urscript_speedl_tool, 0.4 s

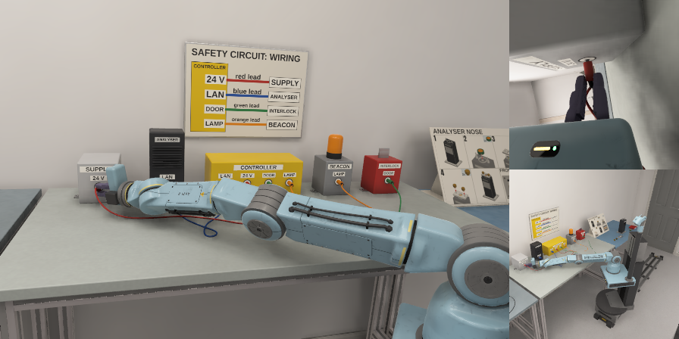R -403 363 1052, -89 13 45, 16 99 3, 11. Base. Camera 1230, 1 25 97, 100 -6 0

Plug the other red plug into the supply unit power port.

speedl(in_tool([-0.007, -0.002, -0.001, 0.01, 0.00, 0.00]), a=5)
rq_move(163)
set_base([0.000, 0.000, -0.003])
